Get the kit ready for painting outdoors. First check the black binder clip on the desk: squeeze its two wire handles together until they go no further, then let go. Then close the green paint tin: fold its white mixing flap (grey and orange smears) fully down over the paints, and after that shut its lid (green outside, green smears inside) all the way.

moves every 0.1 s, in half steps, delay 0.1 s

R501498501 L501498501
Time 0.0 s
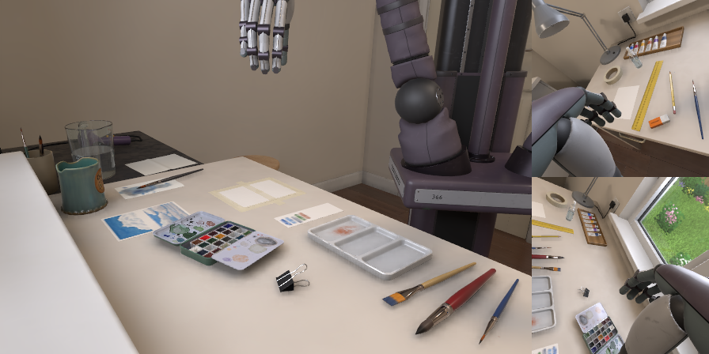C519 R503507426500600500485500401114t515476637i521609641m504609641r487610636l472611618e568452517 L618530379500600500515500599114t515524637i521391641m504391641r487390636l472389618e700459453

Rm500498500
Ri498500500m500476498r500488501l500497502
Ri496500500m501443479r501451491l498472508
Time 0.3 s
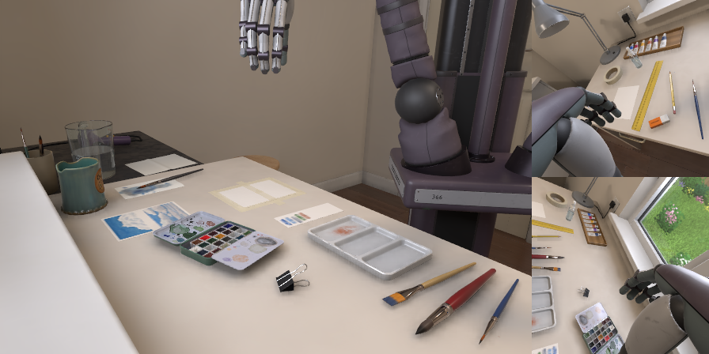C519 R503507426500600500485500401114t515476637i521609641m504607641r487610636l472611618e568452517 L617530379500600500515500599114t515524637i521391641m504391641r487390636l472389618e700459453

Ri495500500m502435452r502430464l501433494
Ri496500500m502457447r504442438l505426459
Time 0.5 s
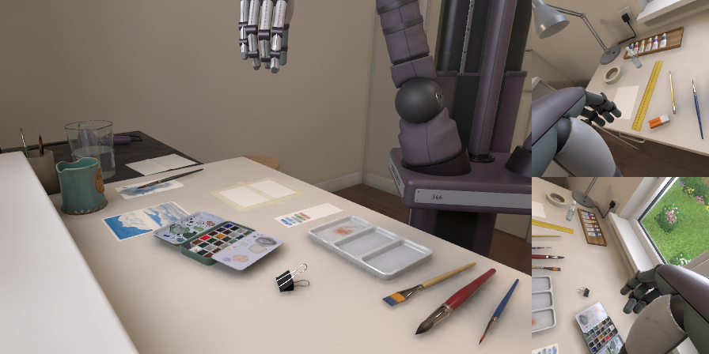C519 R503507426500600500485500401096t515476637i518609641m505563628r488573632l471591625e568452517 L617530379500600500515500599114t515524637i521391641m504391641r487390636l472389618e700459453

Rm502484465r502473452l506458441
Rr502495478l504490457
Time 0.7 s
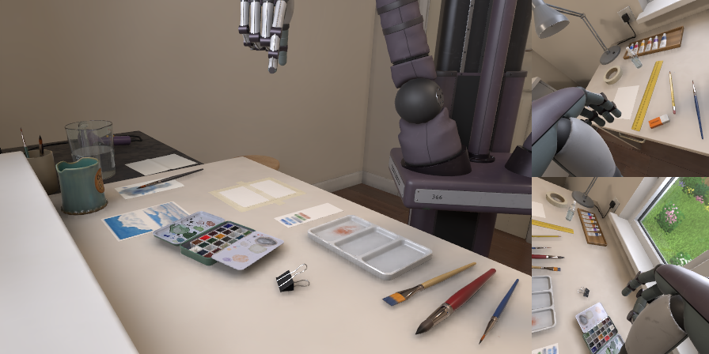C519 R503507426500600500485500401083t515475637i515609641m506537588r490533586l475532595e568452517 L617530379500600500515500599114t515524637i521391641m504391641r487390636l472389618e700459453

Rm500499495r501500492l502501484
Rt500501500i500499500r500501494l501501494
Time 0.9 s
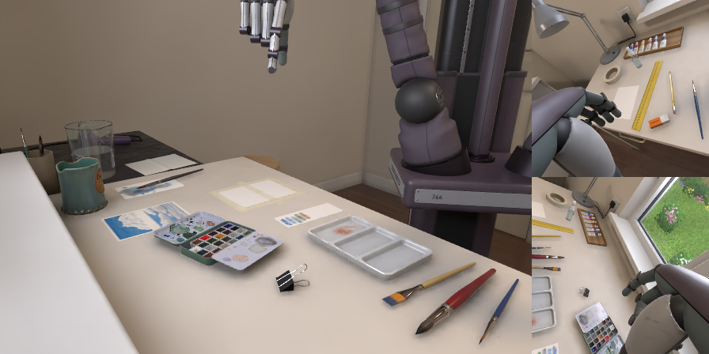C519 R503507426500600500485500401082t515475637i515609641m507535582r491531576l477531567e568452517 L617530379500600500515500599114t515524637i521391641m504391641r487390636l472389618e700459453

R503500489497508503500t500511502i500488500
R503504466494522506500t500514502i500488500
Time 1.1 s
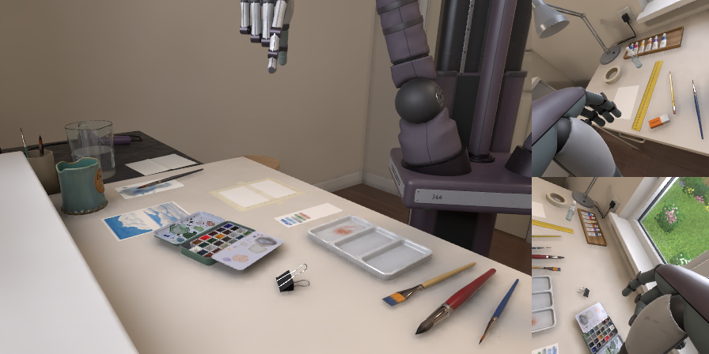C519 R503507426500600500485500401081t515476637i515608641m506535580r491532571l478531564e568452517 L617530379500600500515500599114t515524637i521391641m504391641r487390636l472389618e700459453

R505512445490536510500t500515502i500488500l500500499
R505522431487544513500i500488500
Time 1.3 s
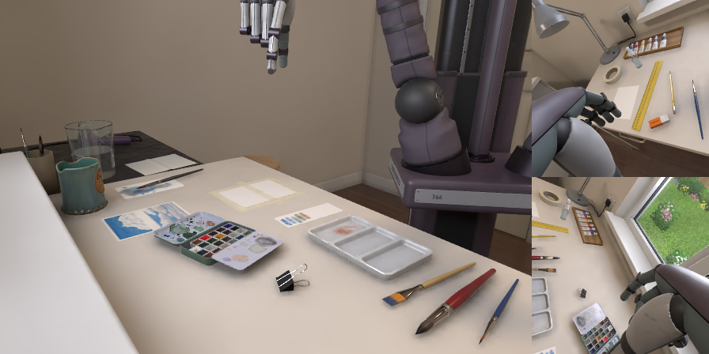C519 R503508423499600499479499402065t515486639i515598641m506535580r491532570l478532563e569452517 L617530379500600500515500599114t515524637i521391641m504391641r487390636l472389618e700459453

R505536422486546514500i500488499
R507548418486546514500i500488493
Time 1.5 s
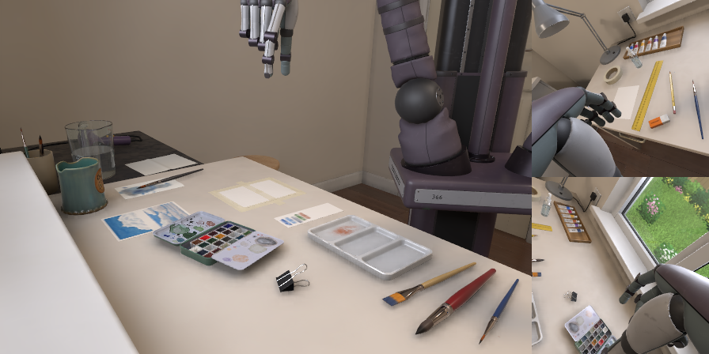C519 R503510418496600496467495406054t515494643i515590641m506535580r491532570l478532563e569452517 L618530379500600500515500599114t515524637i521391641m504391641r487390636l472389618e700459453

R509558415486546514500t500504497i500488485
R512566418486542514500t500508495i500488484
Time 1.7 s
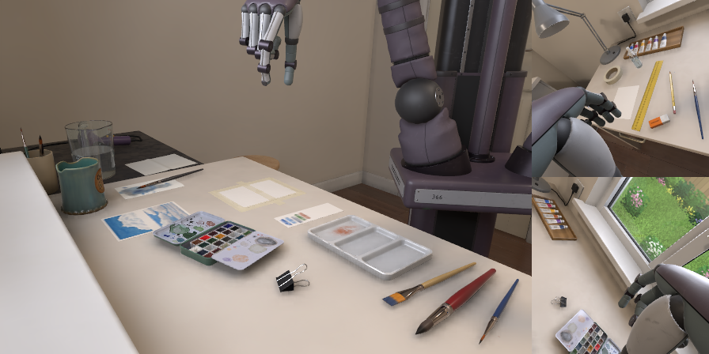C519 R503513412492599494456491411050t515493640i515581636m506535580r491532570l478532563e569452516 L618530379500600500515500599114t515524637i521391641m504391641r487390636l472389618e700459453

R514570422487540513500t500511489i500491490
R516574425487538513500t500511485i500496497
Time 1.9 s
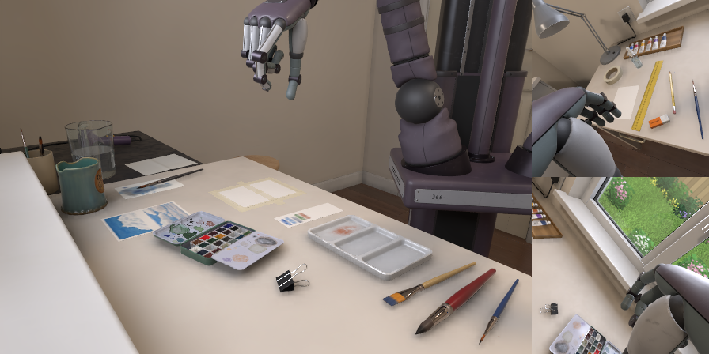C519 R503517407488599493448488415041t515498638i515575626m506535580r491532570l478532563e568452513 L618530379500600500515500599114t515524637i521391641m504391641r487390636l472389618e700459453

R515580427486538511500t499511487i500498500
R516588425484540513500t500505500i501495498r500500499l500500499
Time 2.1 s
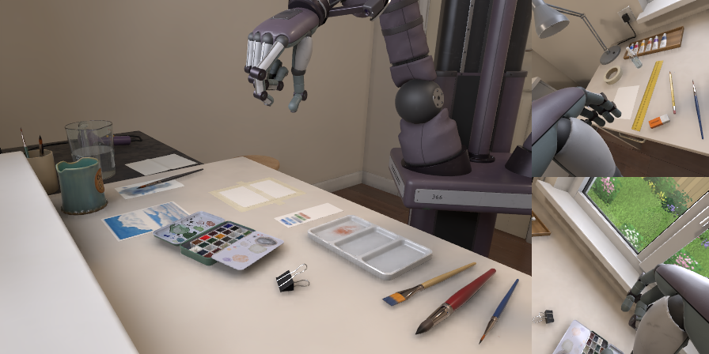C519 R504524400483598492438483423030t516508626i515570623m506535580r491532570l478532563e566453510 L618530379500600500515500599114t515524637i521391641m504391641r487390636l472389618e700459453

R515594424484542513500t500499502i500499500r501500500l501500500
R515598421483544514500t500504498i500496499m500500499r500500499l500500499
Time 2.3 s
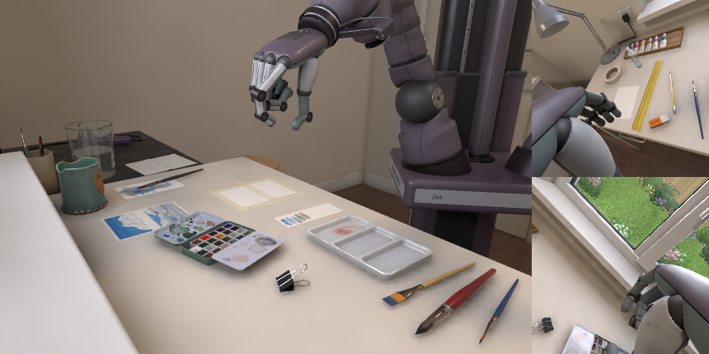C519 R504531394480598491431479430025t515511626i516568622m506535580r491532570l478532562e562455506 L618530379500600500515500599114t515524637i521391641m504391641r487390636l472389618e700459453

R515600424483546514500t500514493i501489496m500500496r500501497l500501497e412566399
R515600429483548517500t501522492i503482491r500500496l500500497
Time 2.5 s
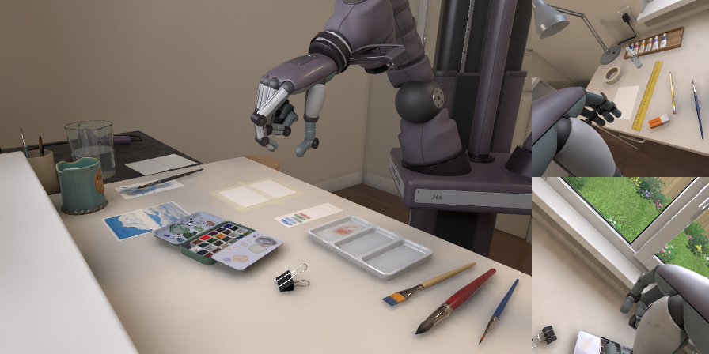C519 R505539388476596490424475440022t515514624i515566622m506535579r491532569l478532562e556458500 L618530379500600500515500599114t515524637i521391641m504391641r487390636l472389618e700459453

R515602435484548515500t500498499i499506502m500500502r500500502l500500502
R515598444484546515500m500500503l500499503
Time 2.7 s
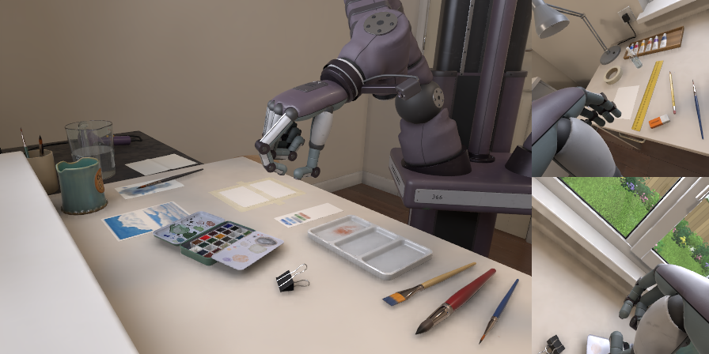C519 R506547383471595490418470451002t516528620i518555616m506535576r492533567l478532560e549463492 L618530379500600500515500599114t515524637i521391641m504391641r487390636l472389618e700459453

R513592451486544514500m500500503
R513582462487542513500
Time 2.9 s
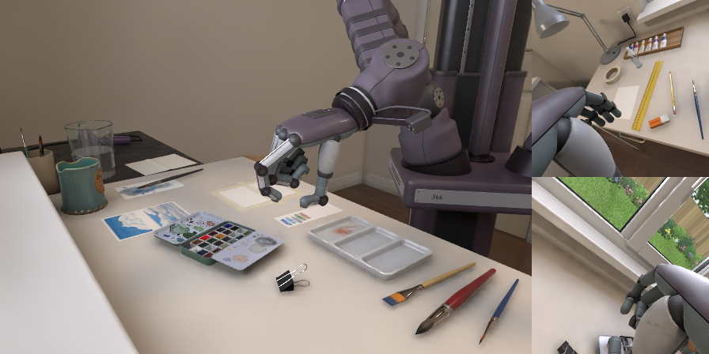C519 R506555378466594490414465462019t515517622i515568622m506535579r491532570l478532563e544470483 L617530379500600500515500599114t515524637i521391641m504391641r487390636l472389618e700459453

R512570472489540511500
R509550483491530508500
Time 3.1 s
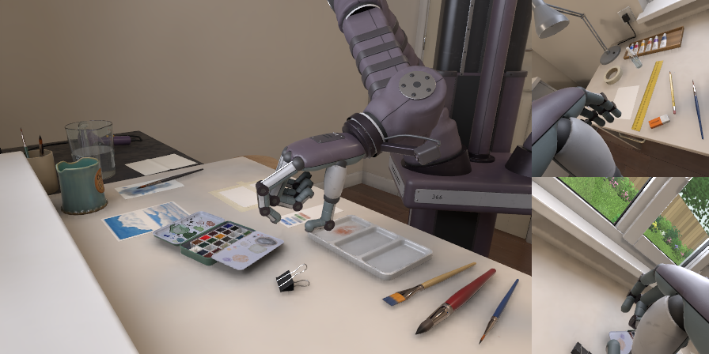C519 R507561375462592491412461473022t515515622i515569623m506535580r491533570l478531563e542476474 L617530379500600500515500599114t515524637i521391641m504391641r487390636l472389618e700459453

R506528492
hold
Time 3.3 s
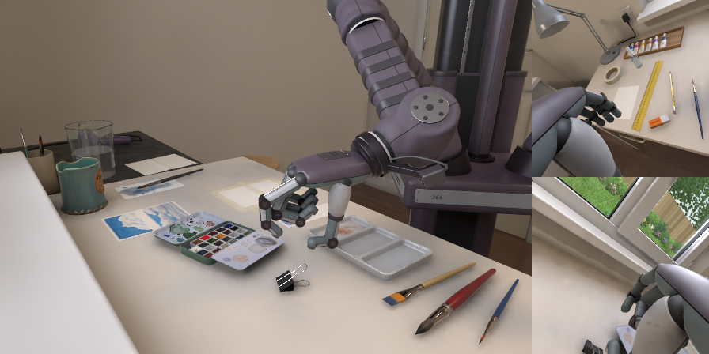C519 R507565374459591492411459482022t515515622i515569623m506535580r491533571l478531563e541481468 L618530379500600500515500599114t515524637i521391641m504391641r487390636l472389618e700459453

hold
hold
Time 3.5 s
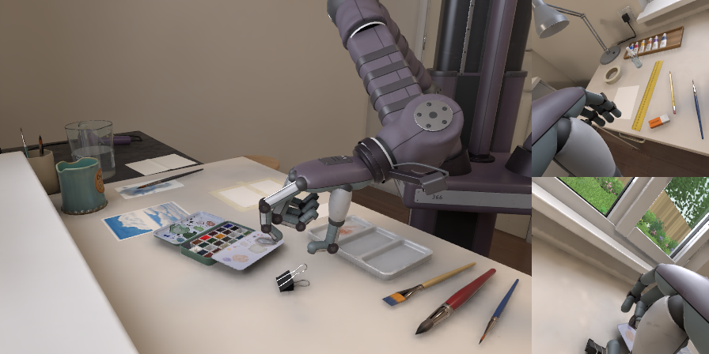C519 R507566374458591492411458484022t515515622i515569623m506535580r491533571l478531563e541482466 L618530379500600500515500599114t515524637i521391641m504391641r487390636l472389618e700459453

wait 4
R503496503
hold
hold
R501496501
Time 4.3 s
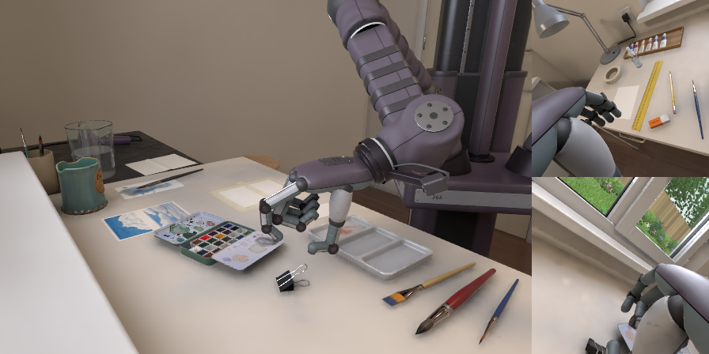C519 R507566374458591493411458484022t515515622i515569623m506535580r491533571l478531563e541482466 L618530379500600500515500599114t515524637i521391641m504391641r487390636l472389618e700459453

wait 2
R482504504499502501500
R465512507
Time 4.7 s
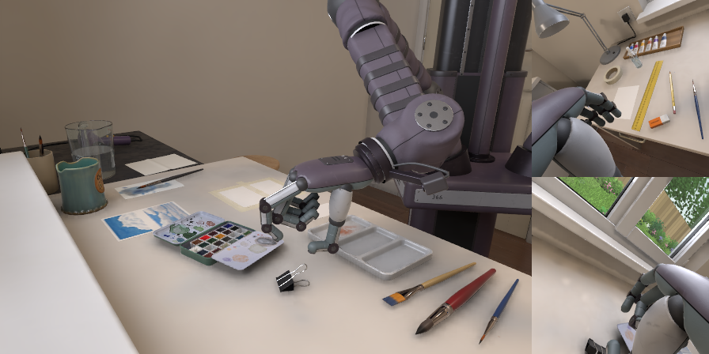C519 R507566374458591493411458484022t515515622i515569623m506535580r491533571l478531563e541482466 L618530379500600500515500599114t515524637i521391641m504391641r487390636l472389618e700459453

R462522507
R474526505
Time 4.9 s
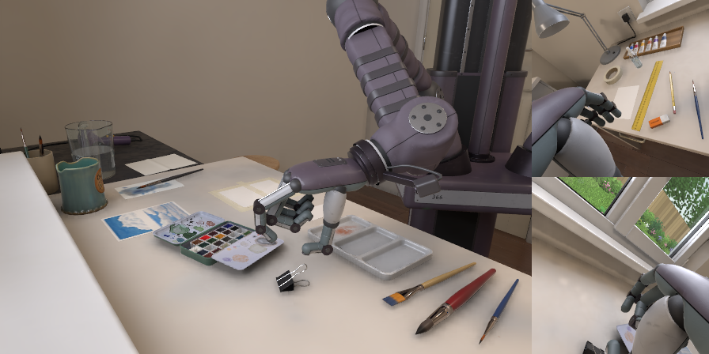C519 R504567374458590493411457485022t515515622i515569623m506535580r491533571l478531563e541483466 L618530379500600500515500599114t515524637i521391641m504391641r487390636l472389618e700459453

R489528503
R499528501
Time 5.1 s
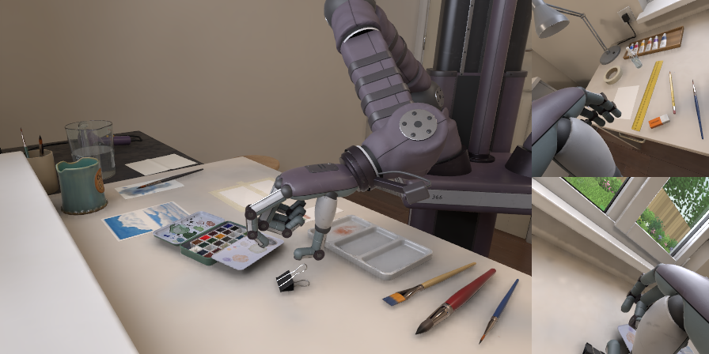C519 R502569374458590493411457485022t515515622i515569623m506535580r491533571l478531563e540484466 L617530379500600500515500599114t515524637i521391641m504391641r487390636l472389618e700459453

R504530501
R507528501
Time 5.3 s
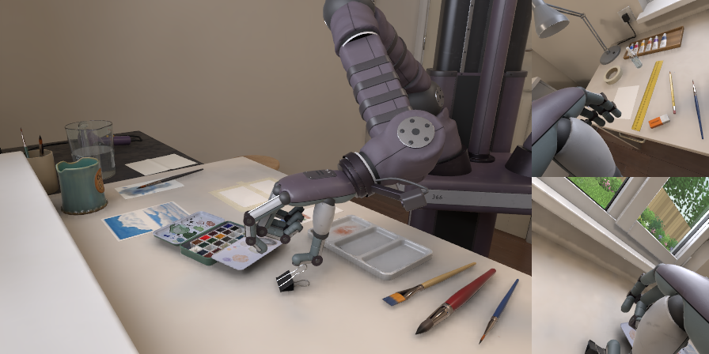C519 R502571374458590492411457485022t515515621i515569623m506535580r491533571l478531563e539485465 L618530379500600500515500599114t515524637i521391641m504391641r487390636l472389618e700459453

R506536503
R503540503
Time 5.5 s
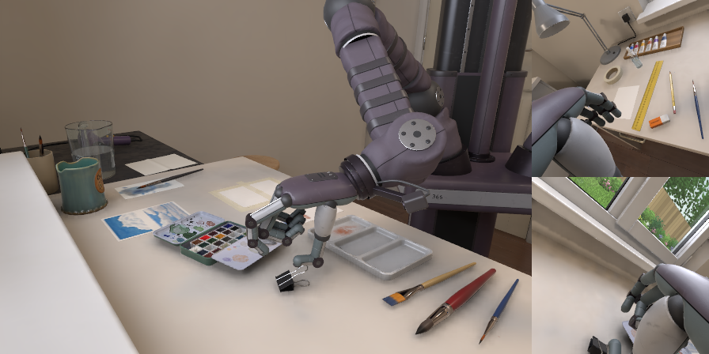C519 R503572374458591492411458485021t514516621i515569623m506535580r491533571l478531563e539485465 L618530380500600500515500599114t515524637i521391641m504391641r487390636l472389618e700459453

R500540503t501498500
R499538504
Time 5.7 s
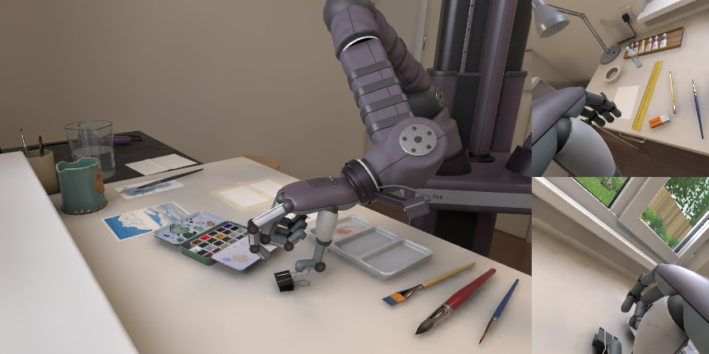C519 R504574374459591492411458485021t514515621i515569623m506535580r491533571l478531563e539486464 L618530379500600500515500599114t515524637i521391641m504391641r487390636l472389618e700459453

R497532503t502498501
Rt504498501
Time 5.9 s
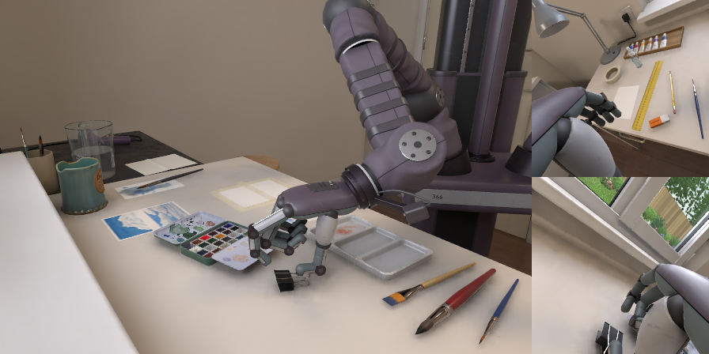C519 R504576374459591492410458485021t513515621i515569623m506535580r491533571l478531563e539487463 L618530379500600500515500599114t515524637i521391641m504391641r487390636l472389618e700459453

R496526504
Rt504497501
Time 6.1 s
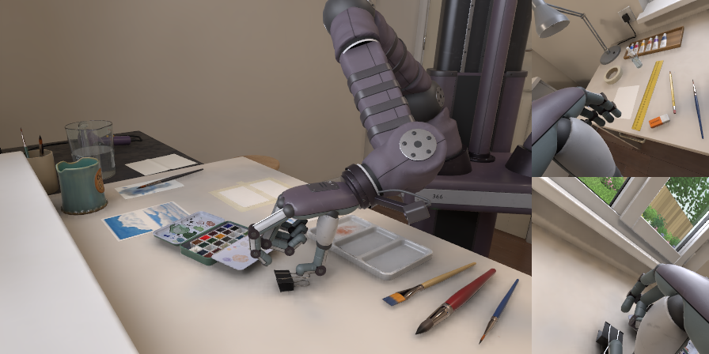C519 R504576374459591492410459485021t513516621i515569623m506535580r491533571l478531563e539487463 L618530379500600500515500599114t515524637i521391641m504391641r487390636l472389618e700459452

R496526504501502504500
Rt504496501
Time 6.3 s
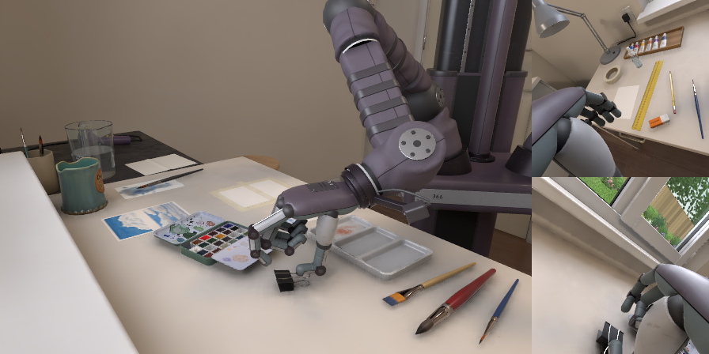C519 R504576374460591492410459484021t513516621i515569623m506535580r491533571l478531563e538487464 L618530379500600500515500599114t515524637i521391641m504391641r487390636l472389618e700459452

Rt505496501
R496524504
R496512504t505496501e493514496
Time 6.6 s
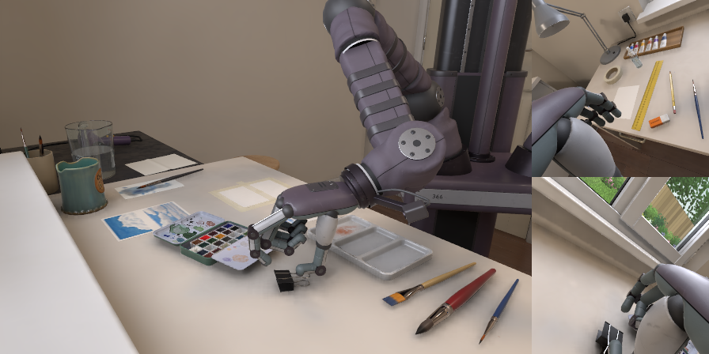C519 R504576374460591492410459485021t513516621i515569623m506535580r491533571l478531563e539487463 L618530379500600500515500599114t515524637i521391641m504391641r487390636l472389618e700459452

R496500504
R496486504t505496501
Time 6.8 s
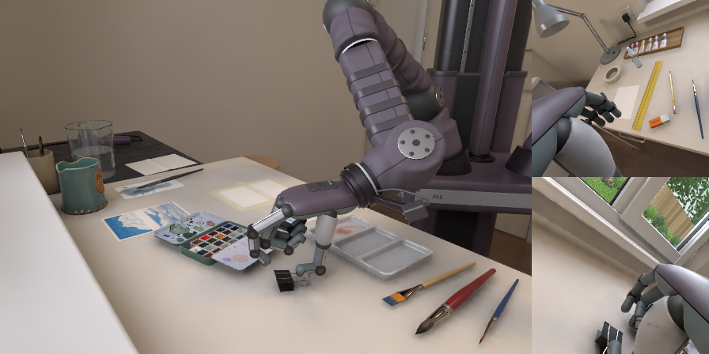C519 R503575374460591493410459485022t514515622i515569623m506535580r491533571l478531563e538487464 L618530379500600500515500599114t515524637i521391641m504391641r487390636l472389618e700459452

R496474501t505497501
R496460501
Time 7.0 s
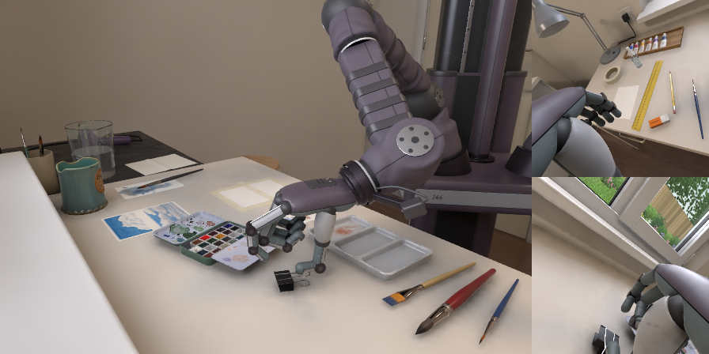C519 R503574374460591493410459485024t515513622i515569623m506535580r491533571l478531563e538487464 L618530379500600500515500599114t515524637i521391641m504391641r487390636l472389618e700459452

R497454500501498504500t504493502i500506503
R499456501506490506500t502488507i500508507
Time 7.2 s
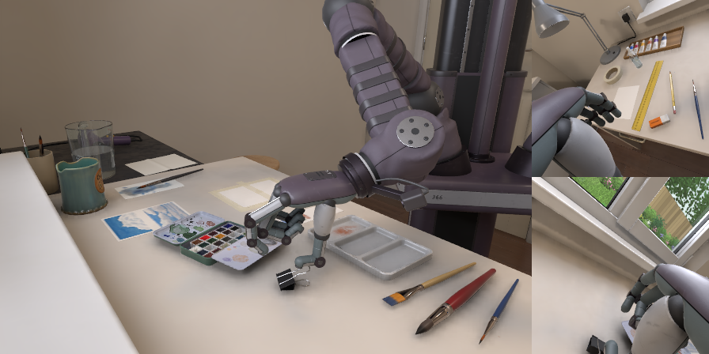C519 R502571374459591493410459485025t519512622i515570623m506535580r491533571l478531563e539486465 L618530379500600500515500599114t515524637i521391641m504391641r487390636l472389618e700459453

R500460503511478509500t497493506
R503470506517466509500t496499503
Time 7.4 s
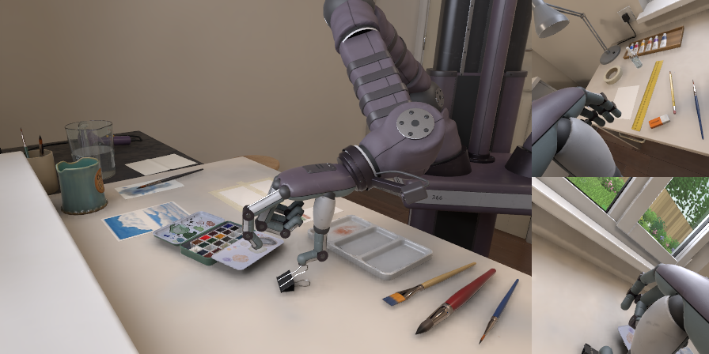C519 R502568374458591493411458482036t520504627i515576628m506535580r491533571l478531563e539484466 L618530379500600500515500599114t515524637i521391641m504391641r487390636l472389618e700459453

R501482510521460510500t496503500i500501500
R503490511524454510500
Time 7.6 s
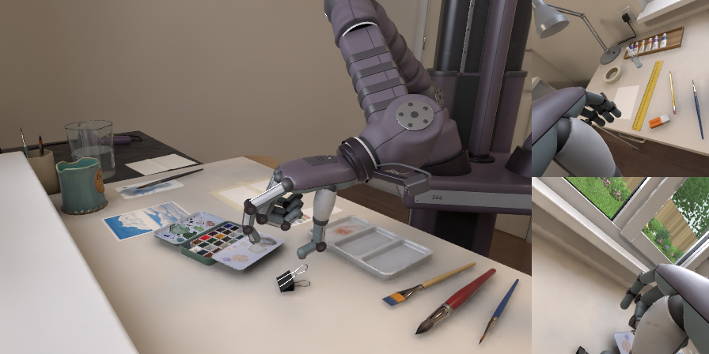C519 R502566374457590494414457472037t516504629i515577629m506535580r491533571l478531563e540482468 L618530379500600500515500599114t515524637i521391641m504391641r487390636l472389618e700459453

R501494513524452510500
R501494516524452510500
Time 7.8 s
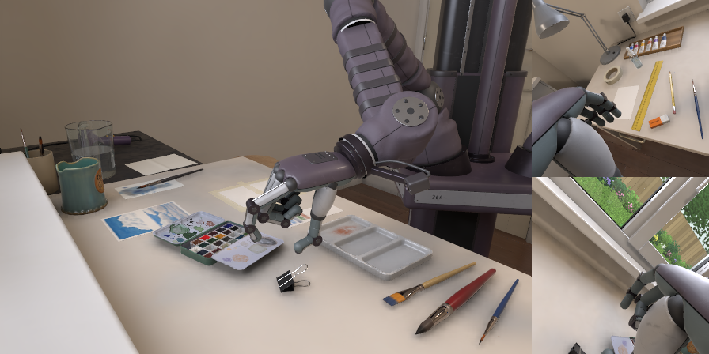C519 R502565375455589494420457459035t515506628i515578629m506535580r491533571l478531563e540480471 L618530379500600500515500599114t515524637i521391641m504391641r487390636l472389618e700459453

R503494520525452509500
R503494523525452509500
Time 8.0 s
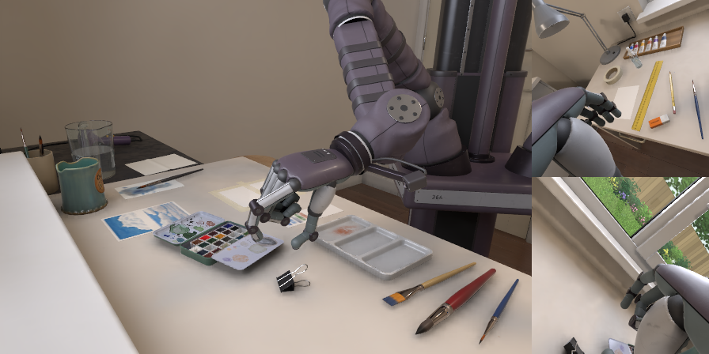C519 R502565376453588494427458447035t515506628i515578629m506535580r491533571l478531563e540478474 L618530379500600500515500599114t515524637i521391641m504391641r487390636l472389618e700459453

R503494523525452509500
R504496524525452509500
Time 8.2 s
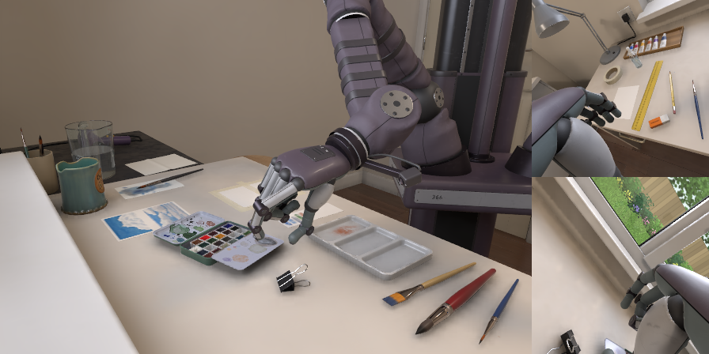C519 R502564378452588494435460435035t515506628i515578629m506535580r491533571l478531563e540475478 L618530379500600500515500599114t515524637i521391641m504391641r487390636l472389618e700459453

R503496525525452509500
R503498528525452509500
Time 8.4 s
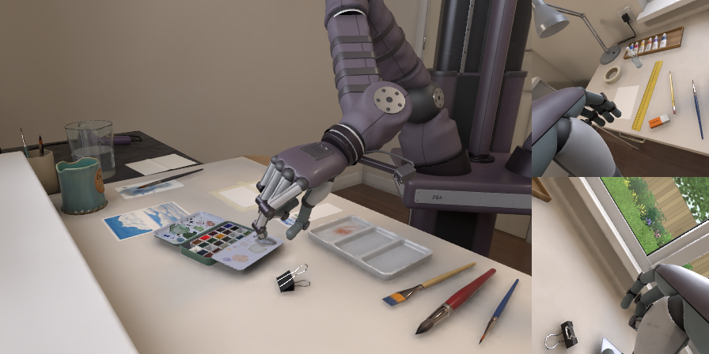C519 R502564379451587494445463425035t515506628i515578629m506535580r491533571l478531563e541473481 L618530379500600500515500599114t515524637i521391641m504391641r487390636l472389618e700459453

R501498530525452509500
R503498531525452509500
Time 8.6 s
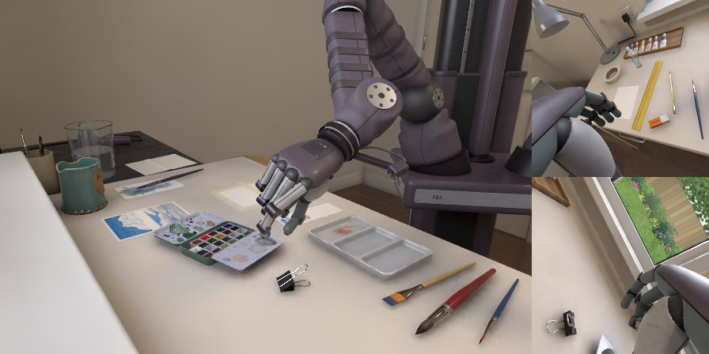C519 R502564381449586493456468416035t515506628i515578629m506535580r491533571l478531563e541471484 L618530379500600500515500599114t515524637i521391641m504391641r487390636l472389618e700459453

R501498533525452509500
R501498533525452509500
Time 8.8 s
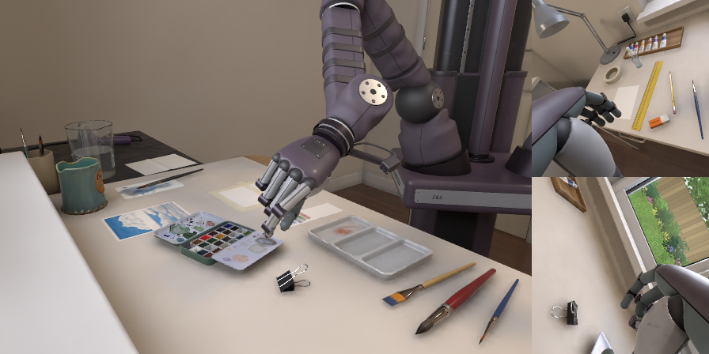C519 R502564384448585493468473409035t515506628i515578629m506535580r491533571l478531563e542470488 L617530379500600500515500599114t515524637i521391641m504391641r487390636l472389618e700459453

R501498533524452507500
R501500533525452509500e497492540
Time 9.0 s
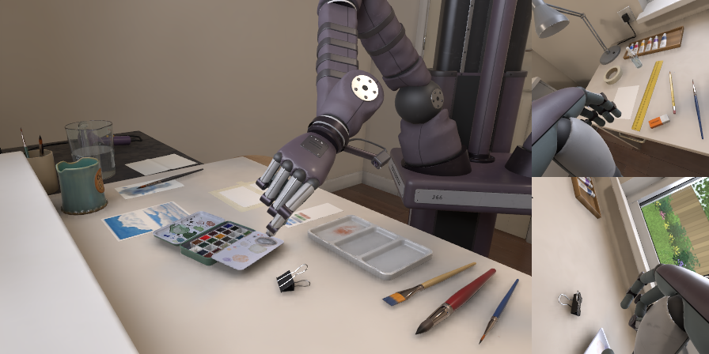C519 R502564386447584492480478404035t515506628i515578629m506535580r491533571l478531563e542468491 L618530379500600500515500599114t515524637i521391641m504391641r487390636l472389618e700459453

R501500533525452509500e490498541
R501500533525452509500e484504541
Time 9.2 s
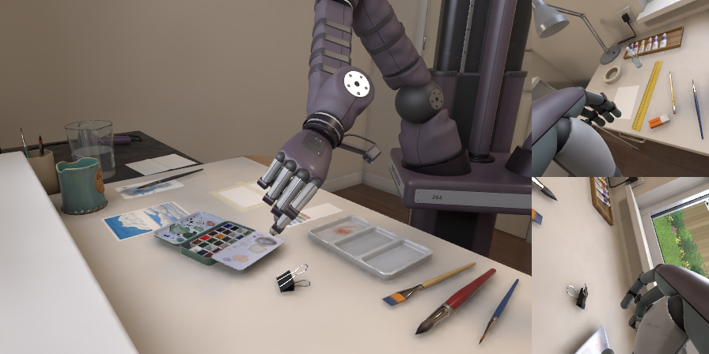C519 R502564388446584491493485401035t515506628i515578629m506535580r491533571l478531563e543467494 L618530379500600500515500599114t515524637i521391641m504391641r487390636l472389618e700459453

R501500530525452509500e484504538
R503500528525452509500
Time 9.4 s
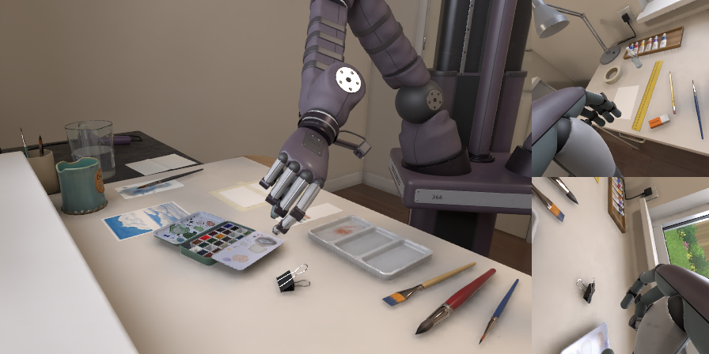C519 R502564390445583489506491401035t515506628i515578629m506535580r491533571l478531563e542467497 L617530379500600500515500599114t515524637i521391641m504391641r487390636l472389618e700459453

R501502527525452509500
R501502527524452510500
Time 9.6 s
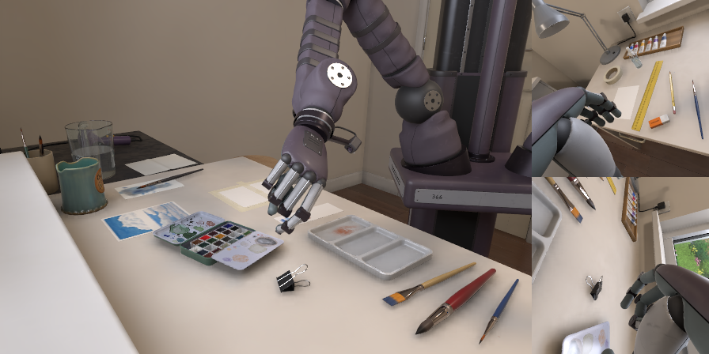C519 R502565392445582488519499402035t515506628i515578629m506535580r491533571l478531563e541467500 L617530379500600500515500599114t515524637i521391641m504391641r487390636l472389618e700459453

R501502527524452507500
R501504524524452507500e511492500
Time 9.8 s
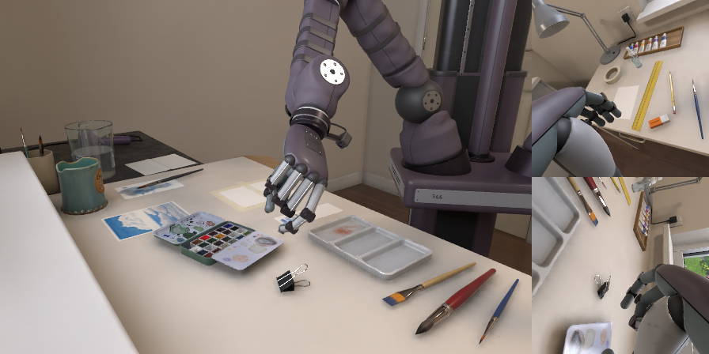C519 R502565394444582486531505405035t515506628i515578629m506535580r491533571l478531563e541467501 L618530379500600500515500599114t515524637i521391641m504391641r487390636l472389618e700459453

R503504523525452509500e521488487
R501504518523452509500e524486476
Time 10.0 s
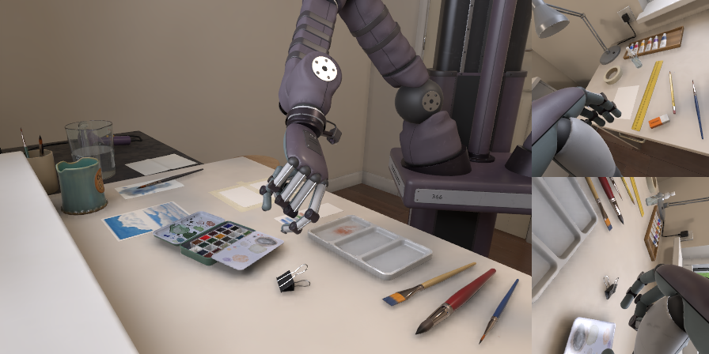C519 R501565396444582485543512410035t515506628i515578629m506535580r491533571l478531563e541467502 L617530379500600500515500599114t515524637i521391641m504391641r487390636l472389618e700459453

R501502516523454509500
R501502513523458509500
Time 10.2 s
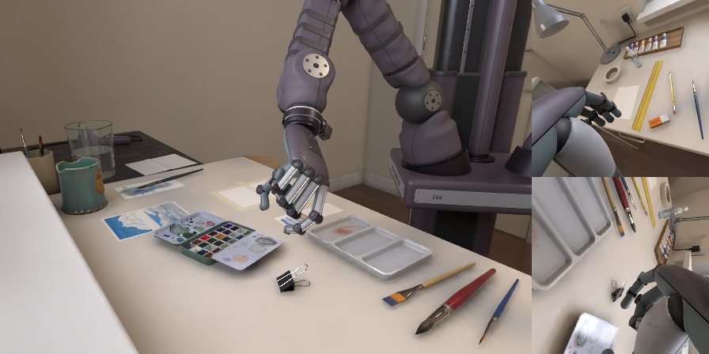C519 R502566397444581483553519418035t515506628i515578629m506535580r491533571l478531563e543466501 L618530379500600500515500599114t515524637i521391641m504391641r487390636l472389618e700459453

R501504510521460507500
R501504510521462507500e507500470
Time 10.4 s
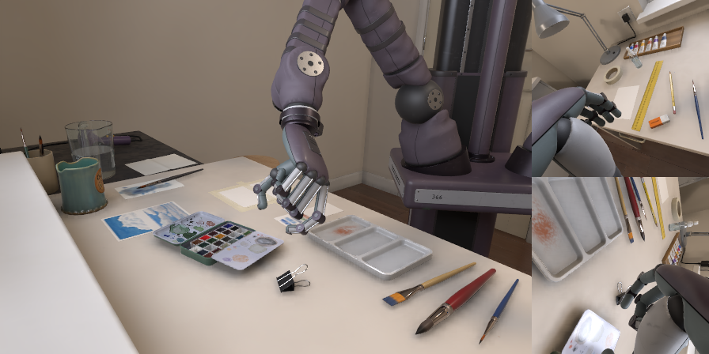C519 R502566398445581481562525426035t515506628i515578629m506535580r491533571l478531563e544465499 L617530379500600500515500599114t515524637i521391641m504391641r487390636l472389618e700459453

R500504508521464507500e506502472
R501502504514472506500
